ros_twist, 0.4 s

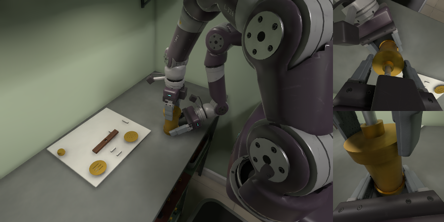R 423 -12 21, 57 73 -37, 78 -62 -1, 66. L 420 -14 110, -1 -1 -100, -28 96 -1, 71. Base. Camera 111 437 575, 46 -61 -65, -78 -63 4

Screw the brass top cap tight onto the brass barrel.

right_twist: {linear: {x: 0.000, y: 0.000, z: 0.000}, angular: {x: 0.00, y: 0.00, z: 0.00}}
right_gripper: {position: 0.056}
left_twist: {linear: {x: 0.001, y: 0.001, z: 0.002}, angular: {x: 0.00, y: 0.00, z: 0.00}}
left_gripper: {position: 0.088}
cmd_vel: {linear: {x: 0.000, y: 0.000}, angular: {z: 0.000}}
